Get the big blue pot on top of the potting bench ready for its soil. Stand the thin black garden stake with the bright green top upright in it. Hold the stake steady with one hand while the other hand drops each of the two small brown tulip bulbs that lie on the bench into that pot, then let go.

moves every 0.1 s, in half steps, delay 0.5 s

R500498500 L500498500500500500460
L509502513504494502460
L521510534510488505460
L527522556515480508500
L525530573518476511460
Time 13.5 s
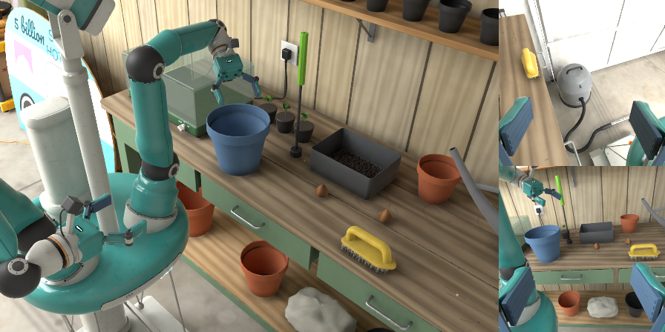C537 R442671433562507578578508438096e358647438 L495672547535550420408501461096e436640533

L519536587515478511466
L514542596509482511500
L510546602506484510500
L509548603503484510500
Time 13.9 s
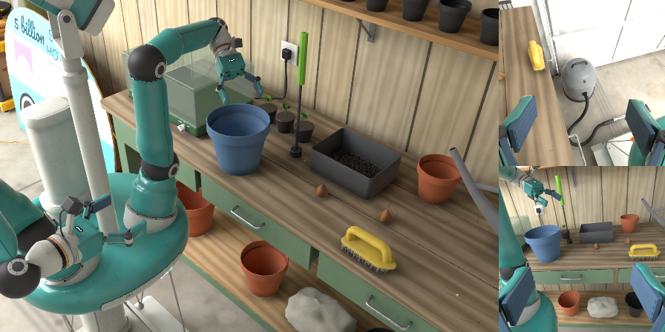C537 R442671433562507578578508438096e358647438 L497673551537553424410501457090e437640534

L506548600502486509500
L505548601502486509500
L505548601503486510500
L505548601503486510500
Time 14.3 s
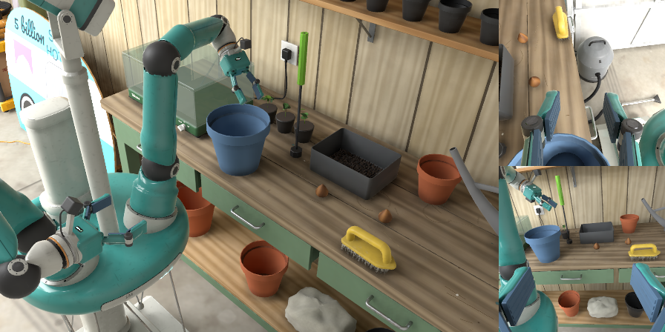C537 R442671433562507578578508438096e358647438 L501682571543564436418498442044e445640541

L502544595504486507500
L501542588504486507500
L503534574501488507500
L503526556500492506500
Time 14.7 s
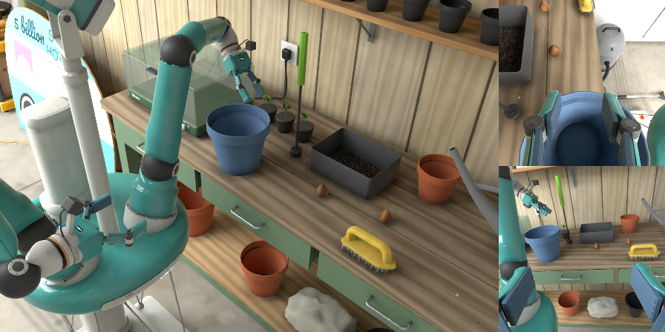C537 R442671433562507578578508438096e358647438 L503693593545568442425493434044e453642557

L503514534503496503500
L502504514
hold
hold
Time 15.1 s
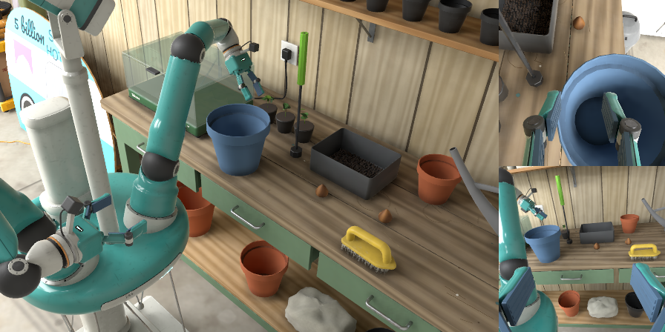C537 R442671433562507578578508438096e359647438 L503701611546571447432490428044e458648573

hold
hold
hold
L500496500
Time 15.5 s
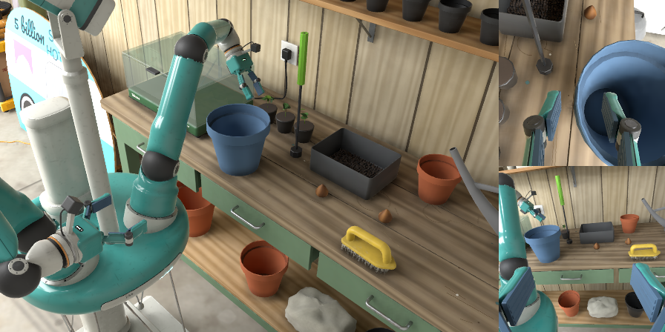C537 R442671433562507578578508438096e358647438 L504705619546573449435489425044e459651580

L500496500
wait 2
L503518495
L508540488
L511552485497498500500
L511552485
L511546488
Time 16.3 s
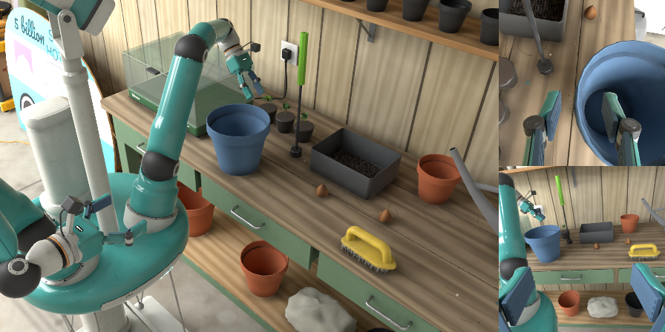C537 R442671433562507578578508438096e358647438 L504705619546573449435489425044e459651580

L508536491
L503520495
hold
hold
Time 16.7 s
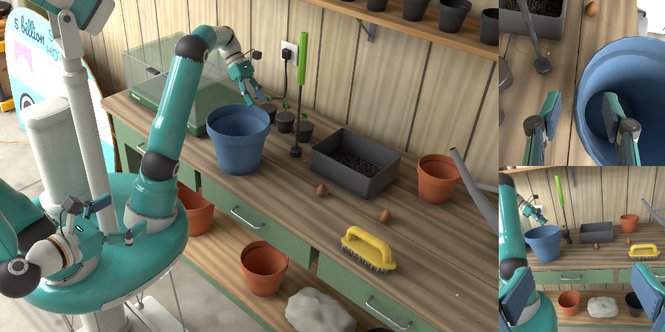C537 R442671433562507578578508438096e358647438 L505712617546573449435489425044e459651580

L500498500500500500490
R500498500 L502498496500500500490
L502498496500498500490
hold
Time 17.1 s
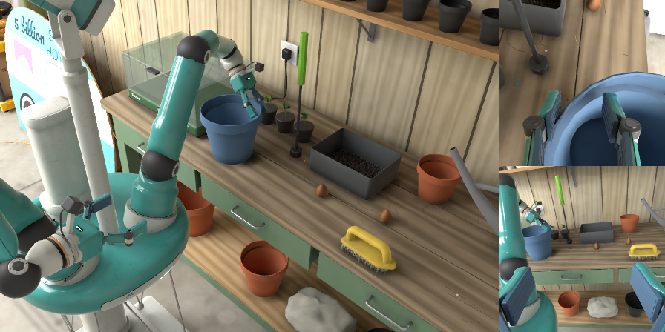C537 R442671433562507578578508438096e358647438 L507720615546572449435488425045e460652580

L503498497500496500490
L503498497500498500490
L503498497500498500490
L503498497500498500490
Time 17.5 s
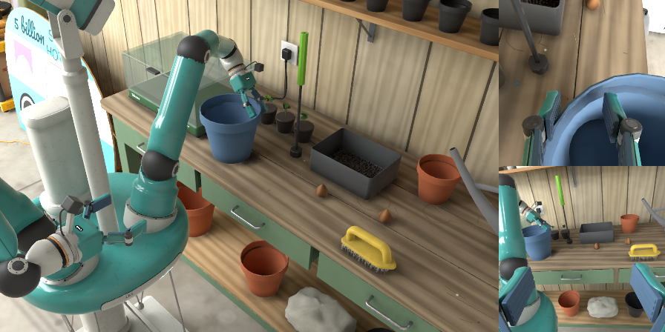C537 R442671433562507578578508438096e358647438 L507721615546572448434488426045e460652581

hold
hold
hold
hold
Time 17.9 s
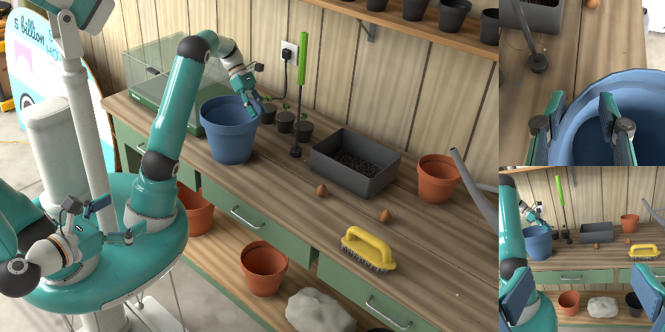C537 R442671433562507578578508438096e358647438 L507720615545573448434488426037e460652581

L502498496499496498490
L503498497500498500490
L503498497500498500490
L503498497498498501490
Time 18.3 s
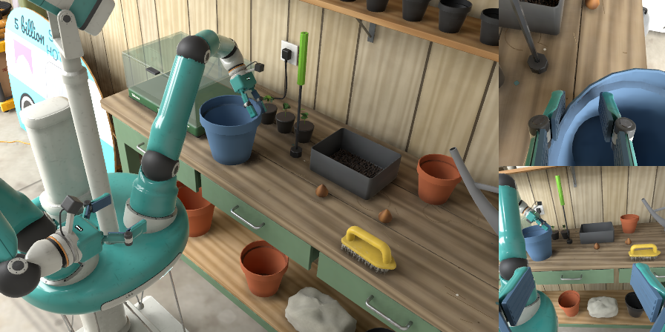C537 R442671433562507578578508438096e358647438 L507720615545573448434488426037e460652581

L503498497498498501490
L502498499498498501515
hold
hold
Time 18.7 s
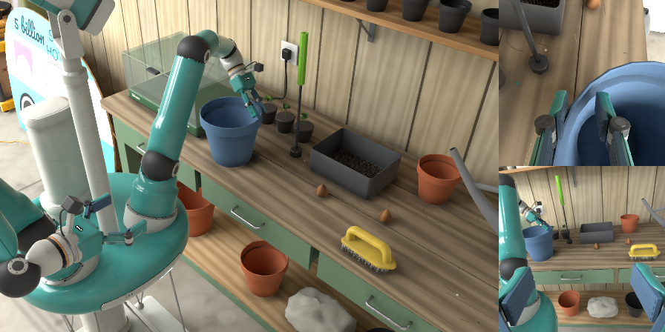C537 R442671433562507578578508438096e358647438 L507720615546572449434489425029e460652580

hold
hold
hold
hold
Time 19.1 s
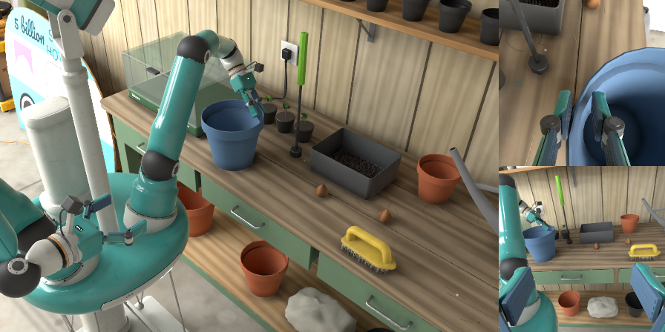C537 R442671433562507578578508438096e358647438 L507721615546573449434489426021e460652580

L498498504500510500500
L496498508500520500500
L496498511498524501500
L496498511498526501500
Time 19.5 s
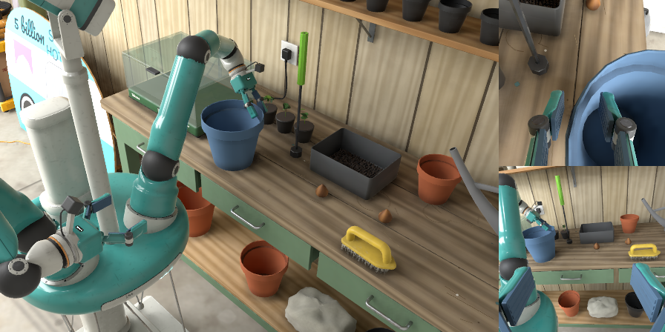C537 R442671433562507578578508438096e358647438 L507721614546573449435489425038e460652580

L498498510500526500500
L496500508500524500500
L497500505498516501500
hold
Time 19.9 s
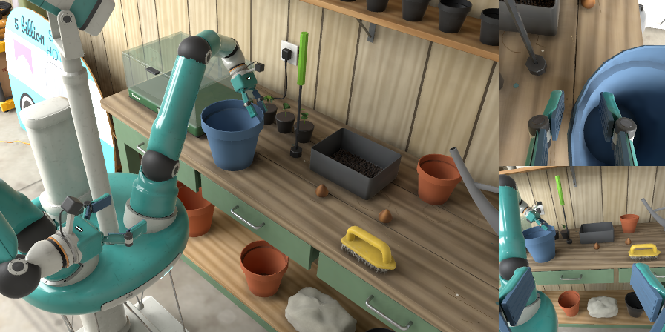C537 R442671433562507578578508438096e358647438 L507720615542573446430489430038e461654583

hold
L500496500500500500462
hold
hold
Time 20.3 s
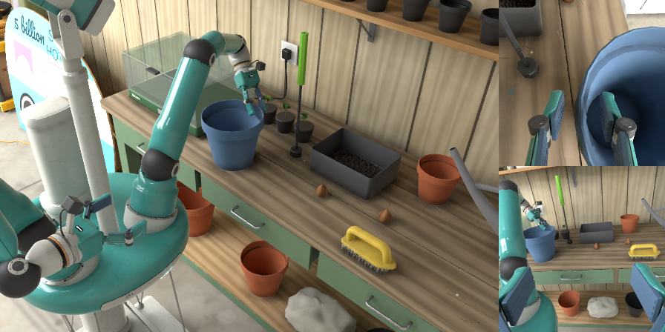C537 R442671433562507578578508438096e358647438 L506720617532573439419488442038e464658588

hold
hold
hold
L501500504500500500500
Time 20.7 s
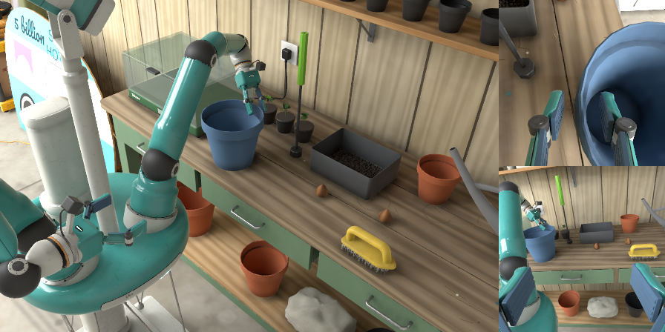C537 R442671433562507578578508438096e358647438 L506721618529573437416487447038e464659589

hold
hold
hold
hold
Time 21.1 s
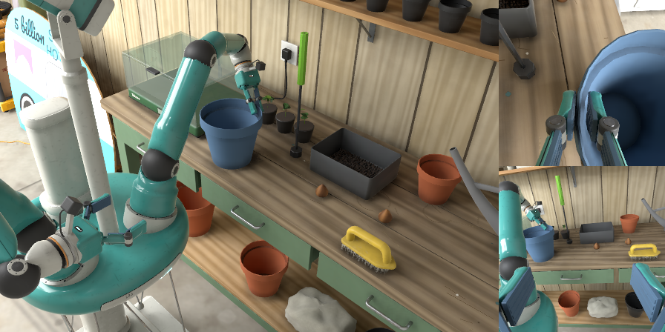C537 R442671433562507578578508438096e358647438 L506720617529572437417487446013e464659589

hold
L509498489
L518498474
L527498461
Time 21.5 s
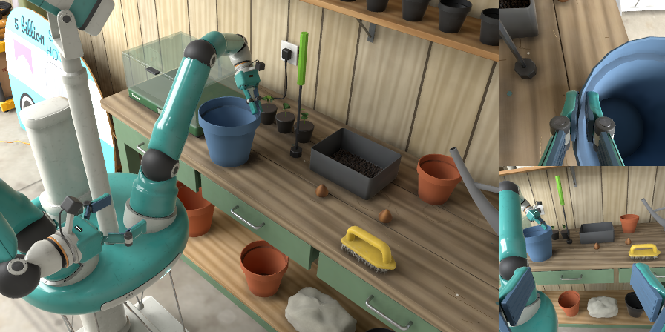C537 R442671433562507578578508438096e358647438 L506721618530573438417488446007e464659589

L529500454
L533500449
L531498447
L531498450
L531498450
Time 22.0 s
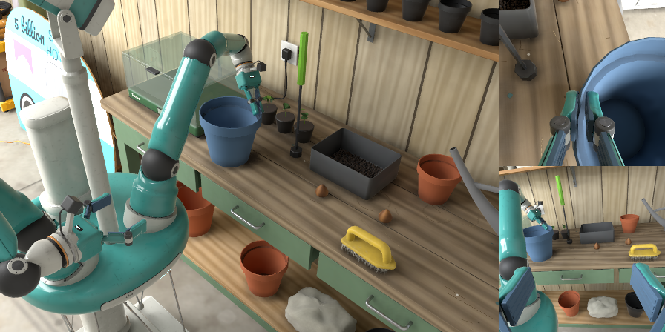C537 R442671433562507578578508438096e358647438 L507721617530573439417489446007e464658587

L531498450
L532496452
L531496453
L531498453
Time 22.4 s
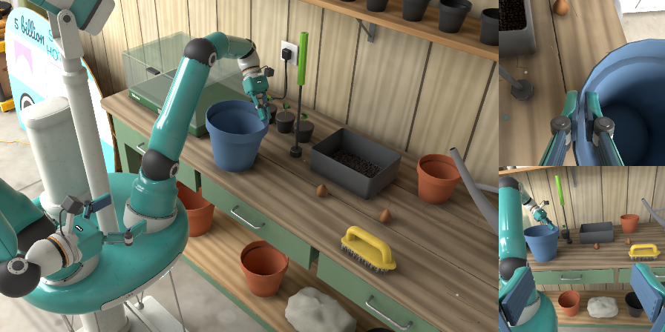C537 R442671433562507578578508438096e358647438 L514721606529573438416489447006e465655582

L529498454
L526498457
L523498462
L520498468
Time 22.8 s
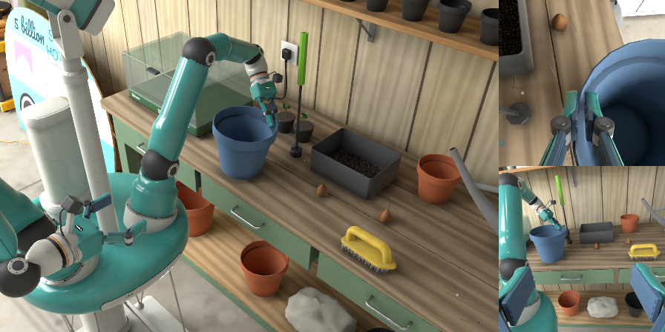C537 R442671433562507578578508438096e358647438 L520721596529573438416489447006e465652577

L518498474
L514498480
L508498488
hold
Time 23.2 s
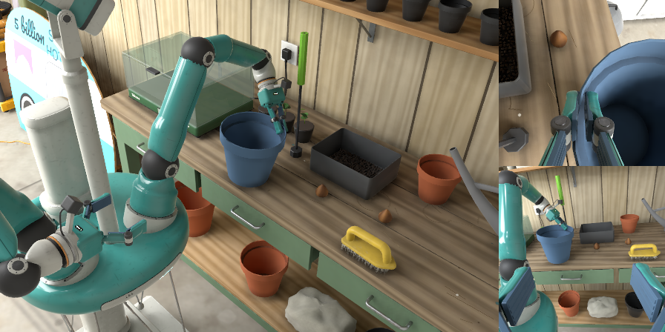C537 R442671433562507578578508438096e358647438 L526721587530573438416489446006e464650573

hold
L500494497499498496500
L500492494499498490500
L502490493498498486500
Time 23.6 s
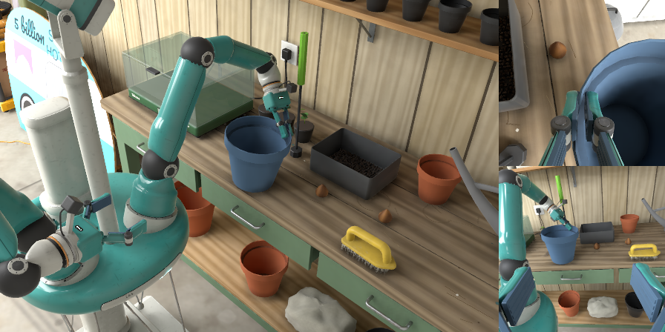C537 R442671433562507578578508438096e358647438 L530721581530573438416489447006e464650572

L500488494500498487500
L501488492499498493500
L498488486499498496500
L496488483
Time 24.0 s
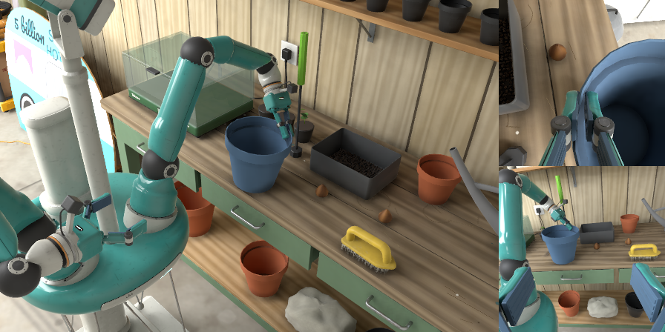C537 R442671433562507578578508438096e358647438 L530721581530572438416490447006e464649572

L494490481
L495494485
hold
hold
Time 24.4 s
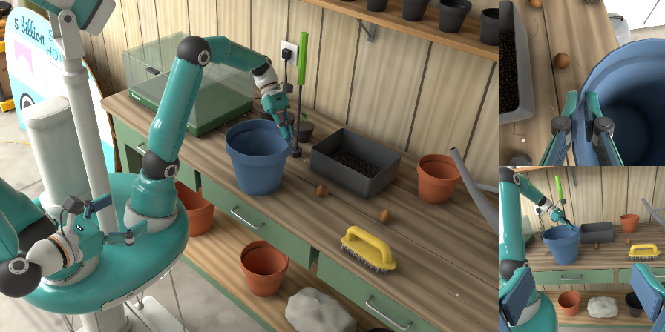C537 R442671433562507578578508438096e358647438 L530720579537569438415497447005e462648570

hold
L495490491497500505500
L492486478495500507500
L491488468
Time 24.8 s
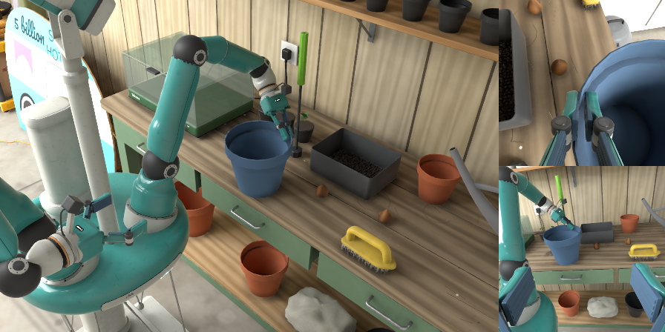C537 R442671433562507578578508438096e358647438 L530719575539568438415500447005e460647568

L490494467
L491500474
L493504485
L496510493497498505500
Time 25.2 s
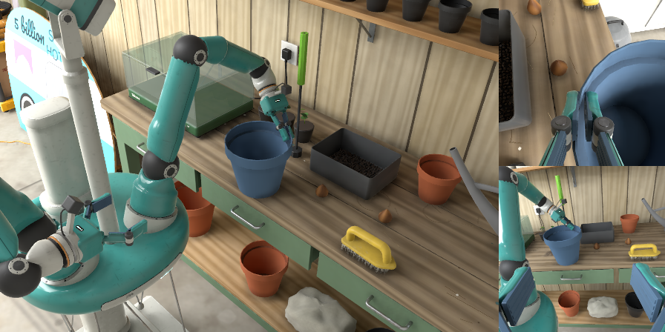C537 R442671433562507578578508438096e358647438 L530719575538568438415499447005e460647568

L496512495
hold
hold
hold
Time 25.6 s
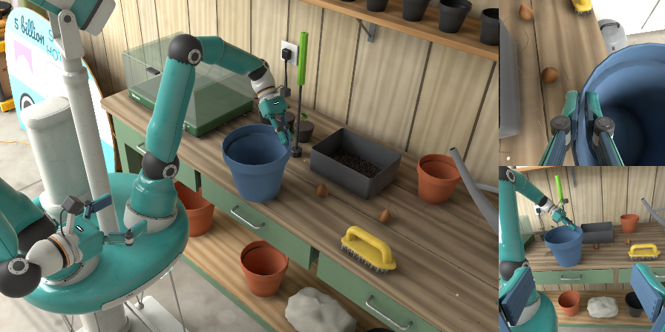C537 R442671433562507578578508438096e358647438 L528718569538568437415498447006e457645565

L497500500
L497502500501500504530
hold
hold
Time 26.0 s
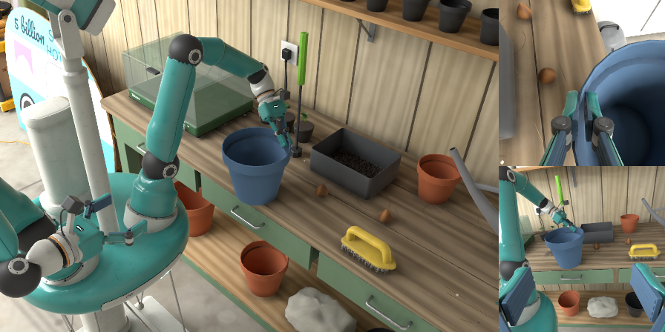C537 R442671433562507578578508438096e358647438 L528720568538567436416497446005e457645565

hold
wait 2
L500492503
L495458510
L495424515497498500536
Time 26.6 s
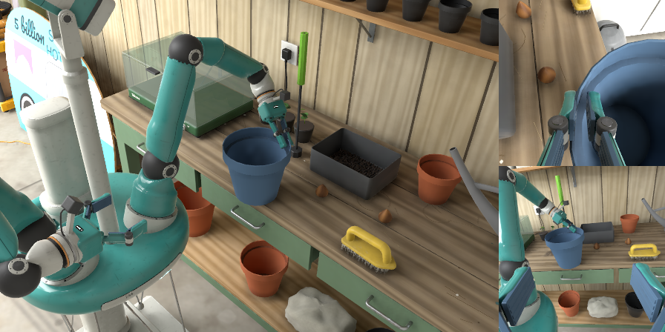C537 R442671433562507578578508438096e358647438 L528720568538567436416496446015e457645565

L513428502496488498500
L537456482493478498500
L551486467487472498500
L553504463486468499500
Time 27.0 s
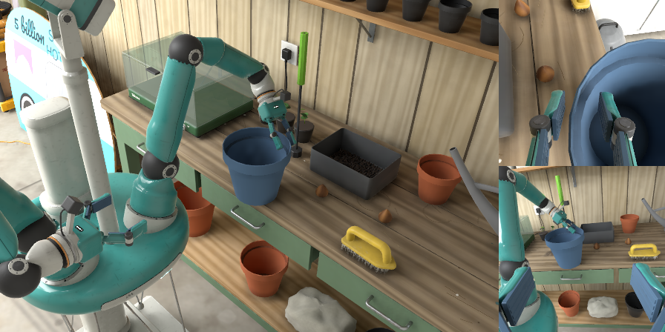C537 R442671433562507578578508438096e358647438 L528720568537568436416496446036e457645565

L550512463487466500500
L547514465488464502500
L547514468488464502500
L546514471491464502500
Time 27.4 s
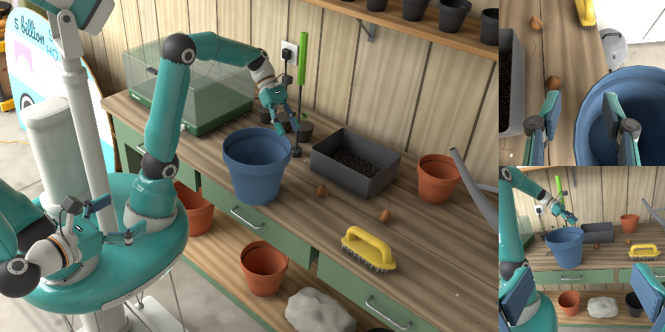C537 R442671433562507578578508438096e358647438 L531707568543566438421495440050e453643562

L545514475494464502500
L542512478496464501500
L538510480497464500500
L535510483498462501500
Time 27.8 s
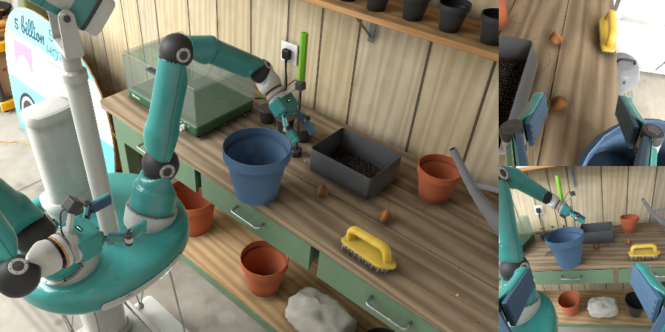C537 R442671433562507578578508438096e358647438 L542709560557560444437488423072e452643562

L531506484501462502500
L527502485503464500500
L521500485503464500500
L515498487503464500500
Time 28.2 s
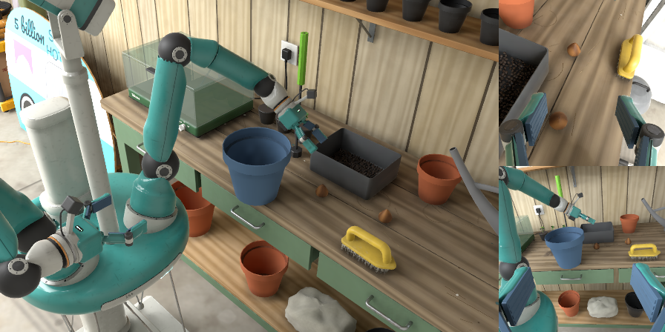C537 R442671433562507578578508438096e358647438 L552712554569559457459483410072e451643562

L512498490503464503500
L508500494503464503500
L505506496501464504500
L502510499500464506500
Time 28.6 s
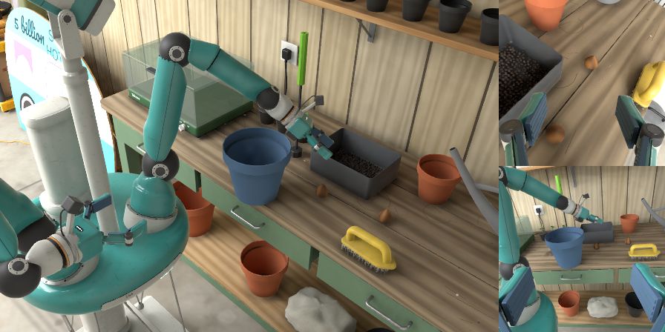C537 R442671433562507578578508438096e358647438 L559714550577559477485483403072e452643564

L497516500501466507500
L494518500501466507500
L493522501499466508500
L490526501499466508500
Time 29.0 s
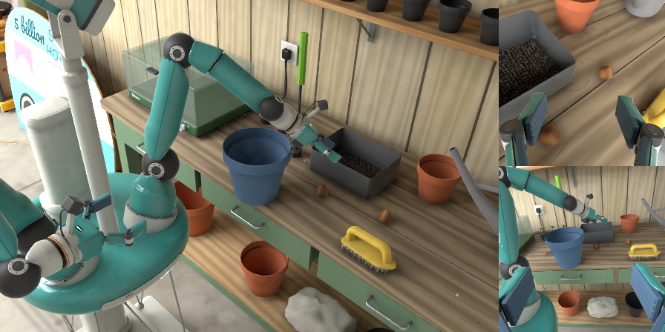C537 R442671433562507578578508438096e358647438 L562715548579561500512484402072e455644564

L488530502501464510500
L486532502501464510500
L484536500501466510500
L483538499501466510500
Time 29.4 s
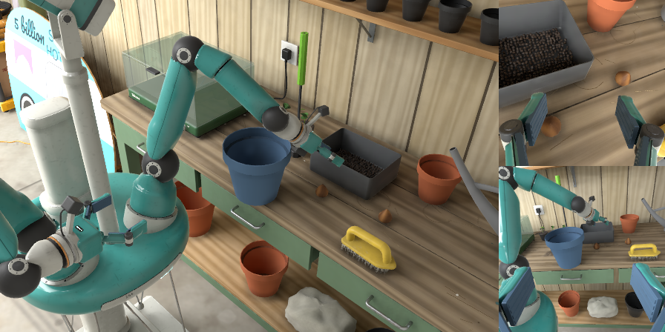C537 R442671433562507578578508438096e358647438 L561718548574565520537486408072e461645562

L482538500502468512500
L480538498503470510500
L480534498502472509500
L483528499502478506500
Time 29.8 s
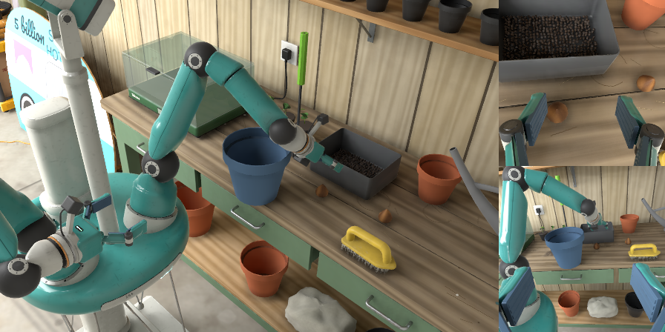C537 R442671433562507578578508438096e358647438 L559725548561570538561489422072e470648558

L490514501501488504500
hold
hold
L500498500500500500500
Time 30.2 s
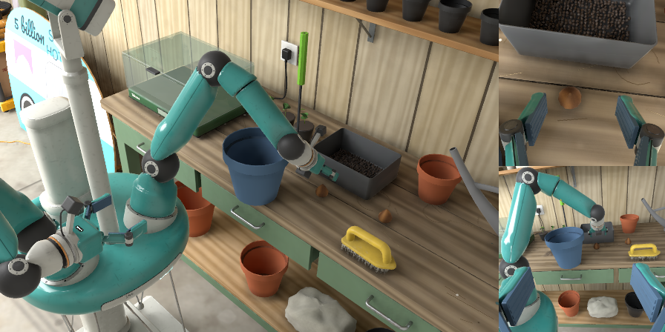C537 R442671433562507578578508438096e358647438 L555734547545573551579495438072e479652552

L501502502
L505516509
L509532516501500502500
L513542521
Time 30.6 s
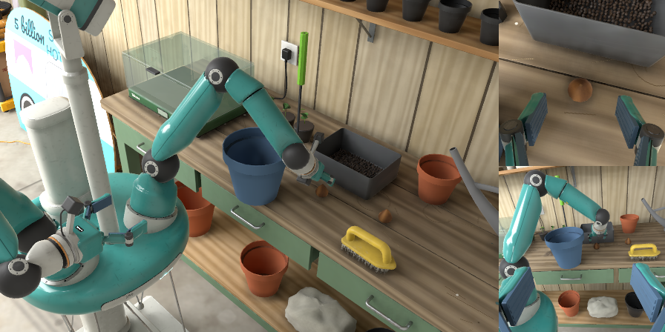C537 R442671433562507578578508438096e358647438 L553738547537574556585498447072e483654549

L514548522503500500500
L512548524
L514546522
L511538519
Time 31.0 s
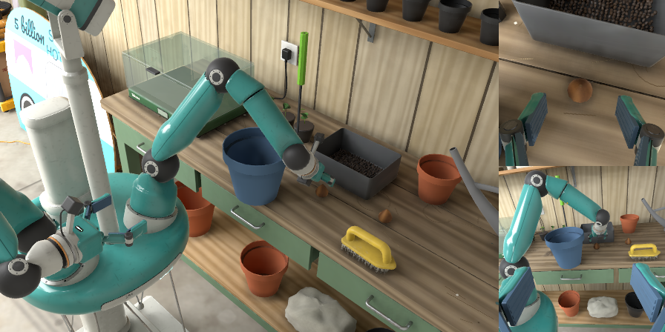C537 R442671433562507578578508438096e358647438 L553739548537574556585498447072e484655549

L507528515
L504514507
hold
hold
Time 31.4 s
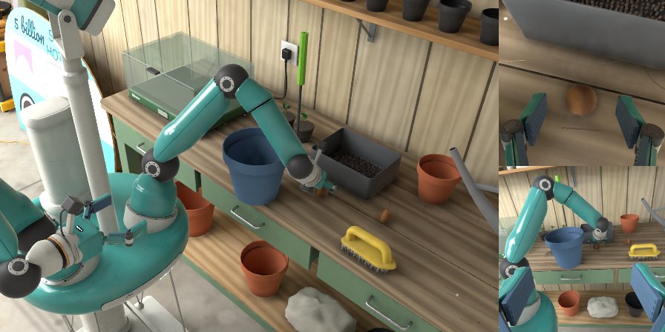C537 R442671433562507578578508438096e358647438 L556750552536573558585500447072e490659549

L500496500500500500460
L498496501500500500460
L498498501500500500460
L500498500500500500464
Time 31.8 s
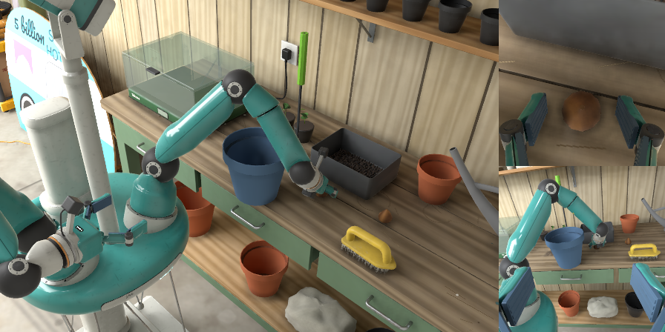C537 R442671433562507578578508438096e358647438 L558756556536573558585500447072e493663549

hold
hold
hold
hold
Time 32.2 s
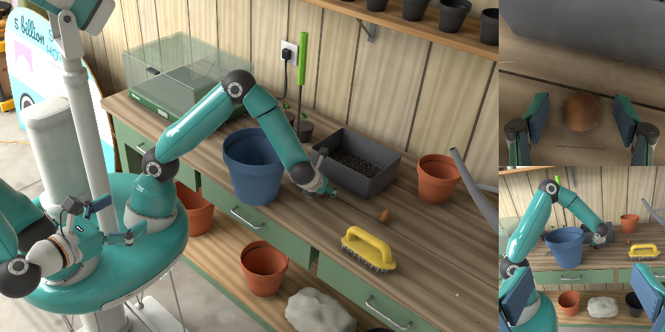C537 R442671433562507578578508438096e358647438 L558756556536573558585500447062e493663549

hold
hold
L499462498502500499500
L502426499499502496500
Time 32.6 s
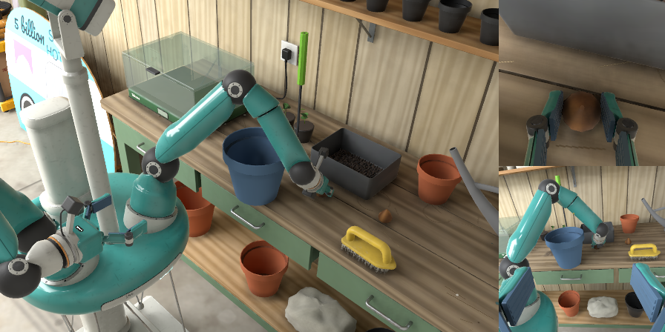C537 R442671433562507578578508438096e358647438 L558756555536573558585500447040e494663549

L508406506497508487500
L517402517496514480500
L522404523495518475500
L521406524495520473500
L512406524497522471500
L502406527498524473500
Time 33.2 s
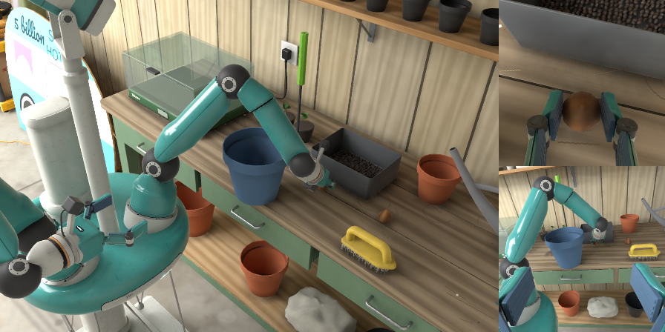C537 R442671433562507578578508438096e358647438 L559747555539573557584497446040e490659550

L485412541502524477500
L467422560505520485500
L449444575509514495500
L437466583511508504500
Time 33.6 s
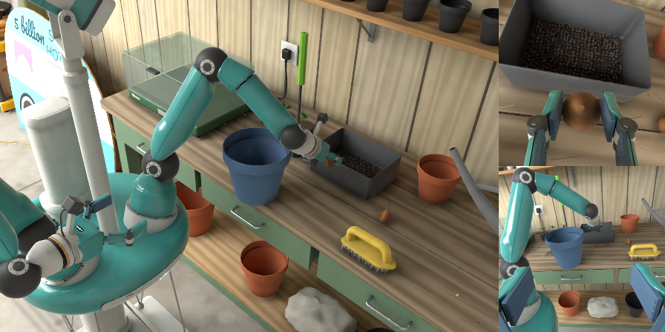C537 R442671433562507578578508438096e358647438 L563726560559565548574481436040e475651557

L431484585512502508500
L427496583512498514500
L422502582511496517500
L420506579511494517500
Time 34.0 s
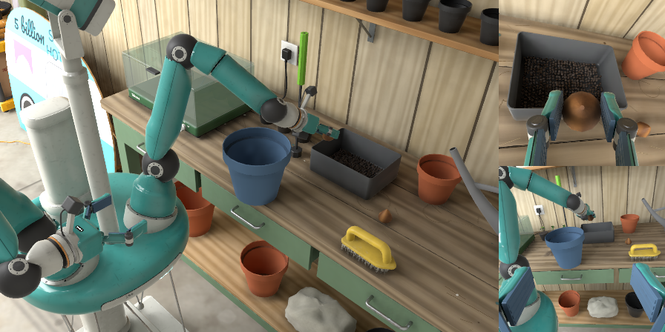C537 R442671433562507578578508438096e358647438 L558709570574555538559473424040e456644564

L416510574511492517500
L415514573511492519500
L416520571513496521500
L423530570513502521500
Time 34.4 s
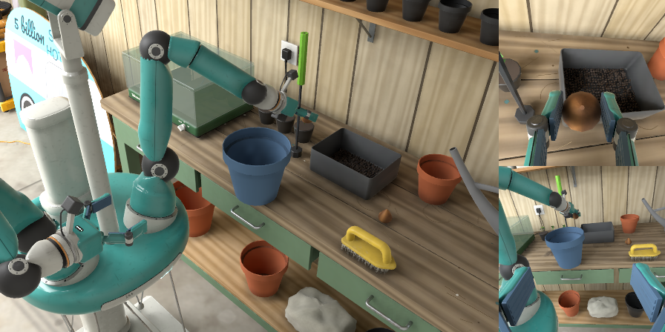C537 R442671433562507578578508438096e358647438 L543707588571557541559483421040e439642563

L446552569510512521500
L471574564506522519500
L493592551497528515500
L506598535489530509500
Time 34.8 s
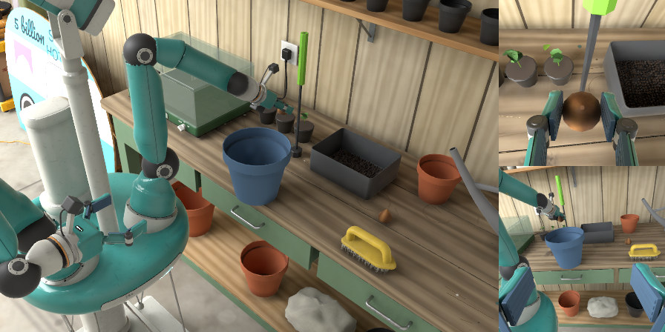C537 R442671433562507578578508438096e358647438 L525709604562561549563498423040e430640554

L505602522485530505500
L501600517483528501500
L502584512487520498500
L502564506493510498500
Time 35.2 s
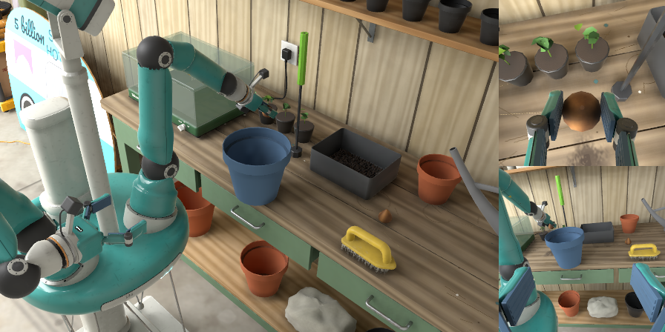C537 R442671433562507578578508438096e358647438 L515723618559567545553510416040e440640548

L504552502
L503546500500500500520
L501528502
hold
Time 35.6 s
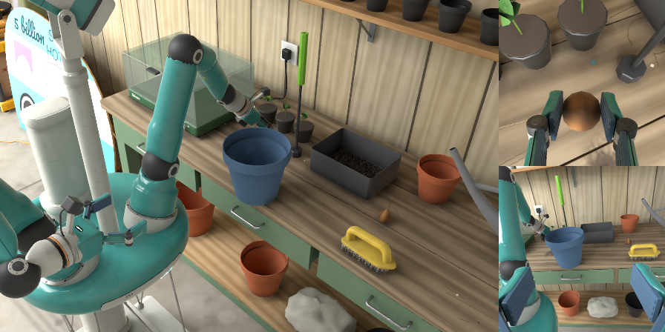C537 R442671433562507578578508438096e358647438 L517745623564573524534502406040e457645566

hold
hold
hold
L500500500
